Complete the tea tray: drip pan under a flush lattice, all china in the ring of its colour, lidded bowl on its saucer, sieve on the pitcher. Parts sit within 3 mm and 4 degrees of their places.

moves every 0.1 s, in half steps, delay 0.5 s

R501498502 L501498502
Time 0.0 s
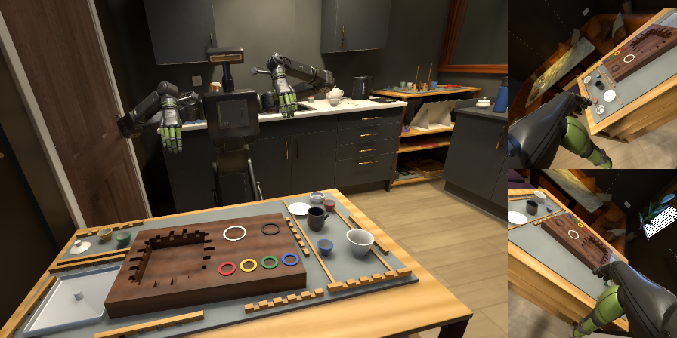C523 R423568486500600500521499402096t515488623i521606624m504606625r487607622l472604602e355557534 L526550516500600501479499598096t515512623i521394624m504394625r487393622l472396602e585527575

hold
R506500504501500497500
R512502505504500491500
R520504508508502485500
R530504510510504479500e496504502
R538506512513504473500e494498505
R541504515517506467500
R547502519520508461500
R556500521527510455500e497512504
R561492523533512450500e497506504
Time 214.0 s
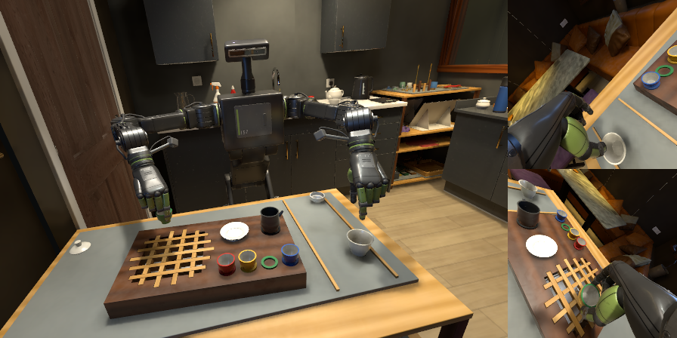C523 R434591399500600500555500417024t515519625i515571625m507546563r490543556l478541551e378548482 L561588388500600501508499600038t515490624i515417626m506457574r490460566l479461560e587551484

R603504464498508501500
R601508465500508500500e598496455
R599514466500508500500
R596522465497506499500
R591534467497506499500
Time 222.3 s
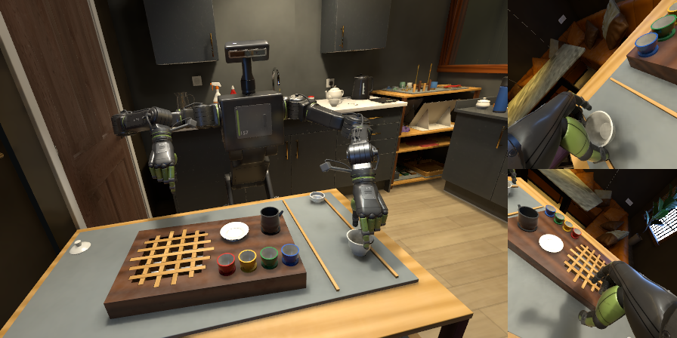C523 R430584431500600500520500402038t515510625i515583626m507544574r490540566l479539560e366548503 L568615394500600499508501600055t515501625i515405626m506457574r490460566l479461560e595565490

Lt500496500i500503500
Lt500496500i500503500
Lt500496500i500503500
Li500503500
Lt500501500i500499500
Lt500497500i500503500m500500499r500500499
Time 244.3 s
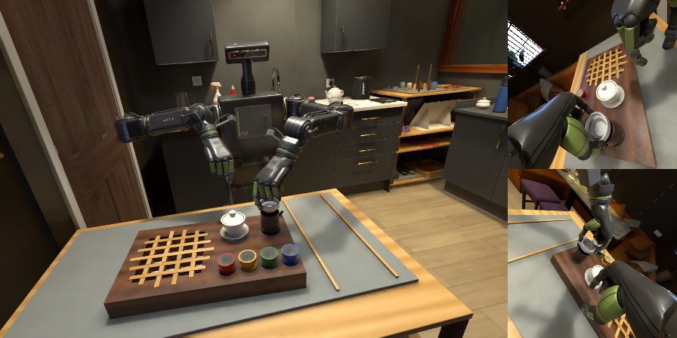C523 R472585437500600500552500415018t515524624i515570626m506543574r490540566l478540559e385547475 L506592408500600500580500560035t516488624i515420625m506455562r490458556l478458551e575550478

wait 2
L500502504
L500504504
L502506504
L501508502
L501510502
L501508502
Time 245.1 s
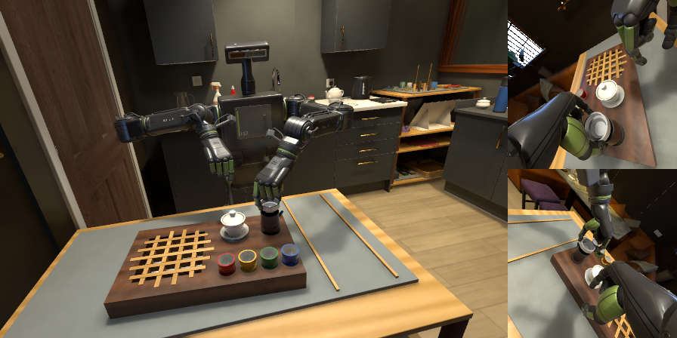C523 R472585437500600500552500415018t515524624i515570626m506543574r490540566l478540559e385547475 L506593408500600500580500560035t516488624i515420625m506455562r490458556l478458551e576550478

L502506504
L502508504
L501508502
L501506502
hold
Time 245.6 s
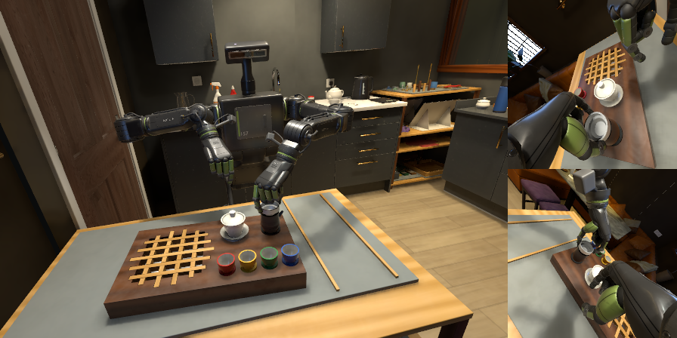C523 R472585437500600500552500415018t515524624i515570626m506543574r490540566l478540559e385547475 L505595408500600500580500560035t516488624i515420625m506455562r490458556l478458551e576552478

L501498502
hold
L502498504
hold
hold
hold
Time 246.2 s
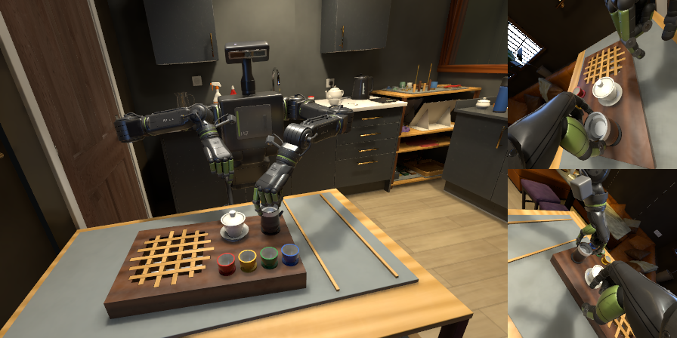C523 R472585437500600500552500415018t515524624i515570626m506543574r490540566l478540559e385547475 L505597408500600500580501560035t516488624i515420625m506455562r490458556l478458551e576553478

Lt500493500i500507500r500499500
L504496503t500498500i500502500
Lt500501500i500499500r500501500
L501496502t500503500i500497500r500501500
Lt500505500i500495500
L501494502t500513500i500486500m500501505r500500503l500501504
L502484504t500510500i500489500m500502507r500501504l500501503
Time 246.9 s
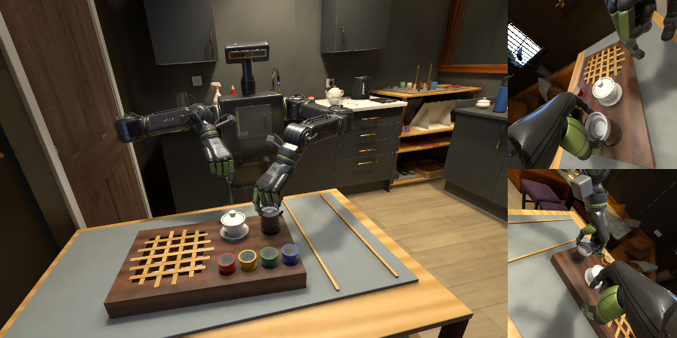C523 R472585437500600500552500415018t515524624i515570626m506543574r490540566l478540559e385547475 L505597408500600500580500560035t516488624i515420625m506455562r490458556l478458551e576553478

L504468504500498500500m500502507r500501507l501502505
L521456514500496500500m500500506l500500503
L541452528500494500500m500500505r500500504l500500503
L564458542500492500500r500500502l500500502
L576462549501490502500r500500502
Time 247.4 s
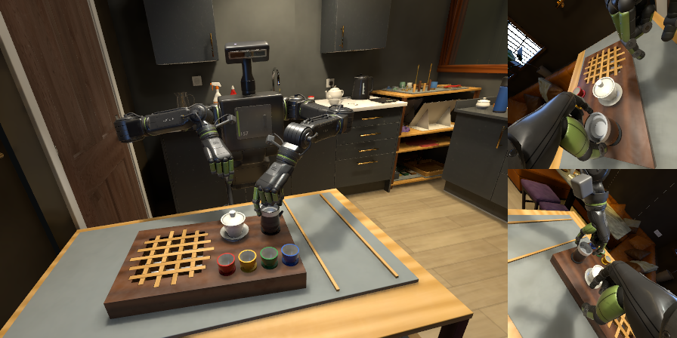C523 R472585437500600500552500415018t515524624i515570626m506543574r490540566l478540559e385547475 L505597408500600500580500560046t515495625i515413626m506455563r490458557l478459551e576553478

L583470554503490501500l500500501e579482550
L583476554502490499500l500500501
L583480554500488500500
L583484554500488500500
L584486556502488499500
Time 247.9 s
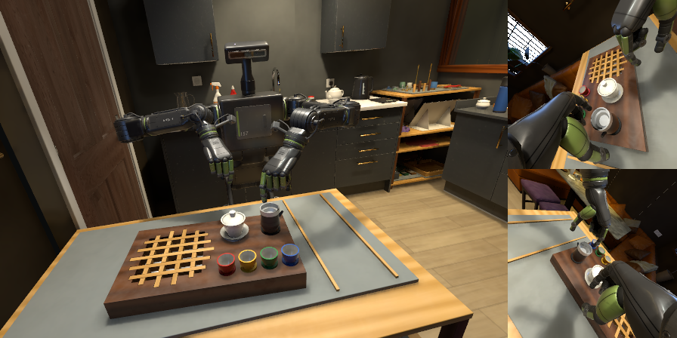C523 R472585437500600500552500415018t515524624i515570626m506543574r490540566l478540559e385547475 L513587414500600500577500564054t515501624i515406626m506457574r490459564l478460557e585548482

L584488556502488499500l501501501e559496573
L583488554500488500500e555496578
L584490556502490499500
L584490556502490499500
L583492554502488499500
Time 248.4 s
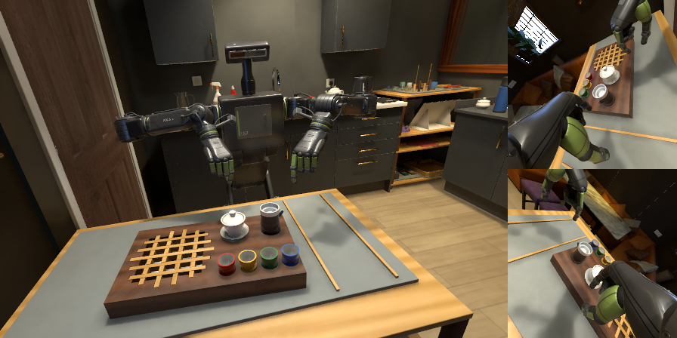C523 R472585437500600500552500415018t515524624i515570626m506543574r490540566l478540559e385547475 L536581428499600500570501572054t515501624i515406626m506457574r490459566l478460559e606545499

L583494554500488500500
L583496554500488500500
L574496550502490499500
L565496544502492499500
L548496532500494500500
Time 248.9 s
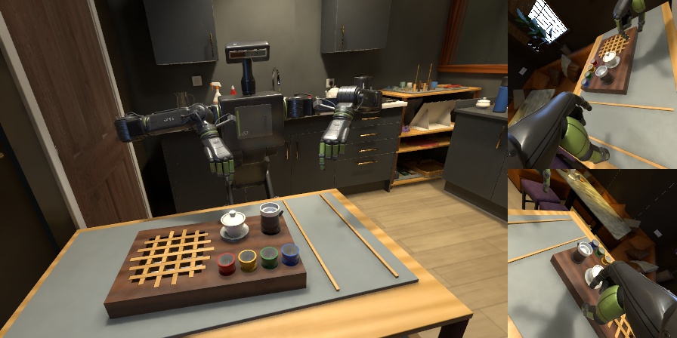C523 R472585437500600500552500415018t515524624i515570626m506543574r490540566l478540559e385547475 L557578442500600500562500578054t515501624i515406626m506457574r490459566l479461559e621546521

L530498520500496500500
L514498511
hold
hold
hold
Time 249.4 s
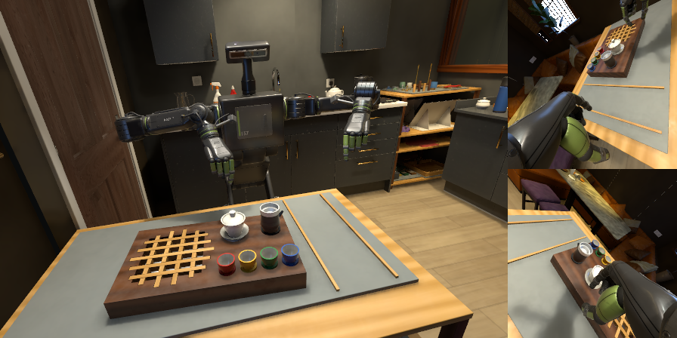C523 R473585437500600500552500415018t515524624i515570626m506543574r490540566l478540559e385547475 L581577458499600500553500585054t515501624i515406626m506457574r490459566l479461559e627548543

hold
hold
L496496500
hold
L496498502
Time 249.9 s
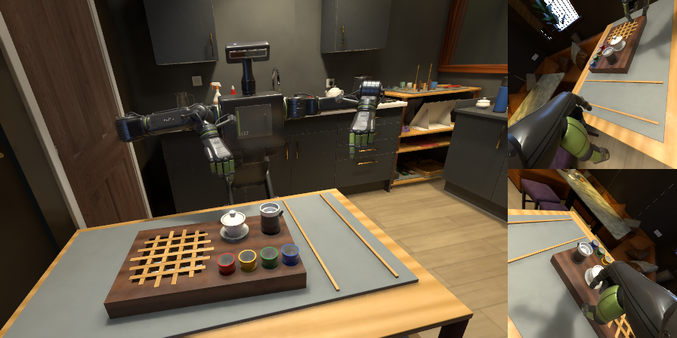C523 R473585437500600500552500415018t515524624i515570626m506543574r490540566l478540559e385547475 L585577460499600500551500586054t515501624i515406626m506457574r490459566l479461559e627549547

hold
hold
hold
hold
hold
hold
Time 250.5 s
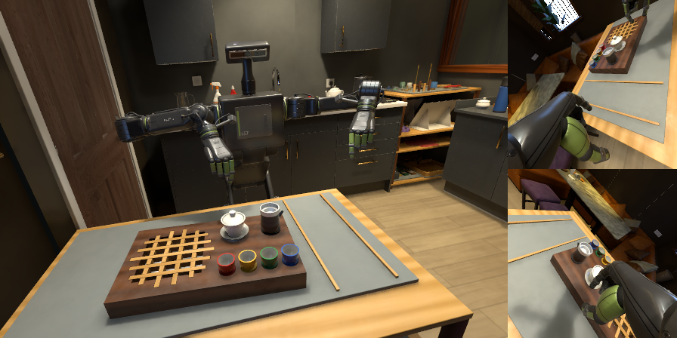C523 R473585437500600500552500415018t515524624i515570626m506543574r490540566l478540559e385547475 L585577460499600500551500586054t515501624i515406626m506457574r490459566l479461559e627549546

hold
hold
hold
hold
hold
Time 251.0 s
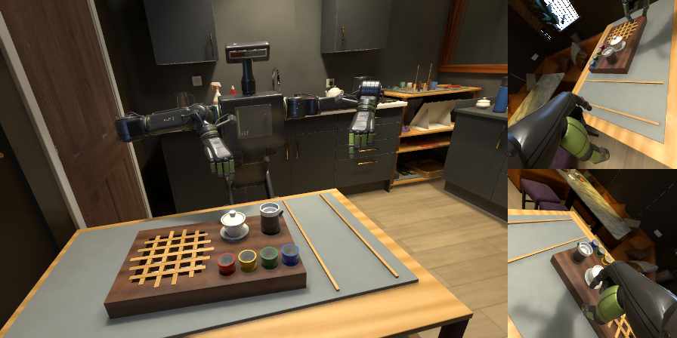C523 R473585437500600500552500415018t515524624i515570626m506543574r490540566l478540559e385547475 L585577460499600500551500586054t515501624i515406626m506457574r490459566l479461559e627549546

done
